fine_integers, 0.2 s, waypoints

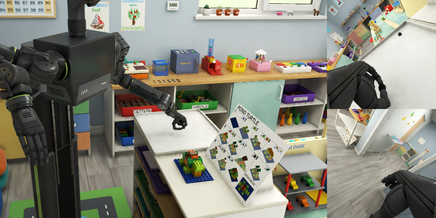R 276 -441 421, 0 0 -100, 92 -39 0, 81, tips 13 -10 103, 18 89 104, 3 90 105, -11 90 102, -24 88 86. L 230 579 36, 0 0 -100, -57 -82 0, 5, tips 14 -26 90, 16 -50 91, 6 -37 53, -8 -35 47, -18 -35 43. Base. Camera 926 -1015 910, -41 82 -40, 88 47 5
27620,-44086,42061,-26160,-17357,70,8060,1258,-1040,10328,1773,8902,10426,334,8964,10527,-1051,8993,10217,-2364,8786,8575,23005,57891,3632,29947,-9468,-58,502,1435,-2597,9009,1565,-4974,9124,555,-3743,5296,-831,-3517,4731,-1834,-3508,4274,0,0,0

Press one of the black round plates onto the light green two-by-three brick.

27615,-44111,42050,-26154,-17353,51,8060,1252,-1034,10329,1776,8897,10428,330,8961,10529,-1056,8989,10218,-2368,8783,8577,22992,57881,3622,29947,-9467,-55,0,1473,-3148,8774,1601,-4401,8853,555,-3691,5358,-913,-3592,4655,-1808,-3511,4263,0,2,1
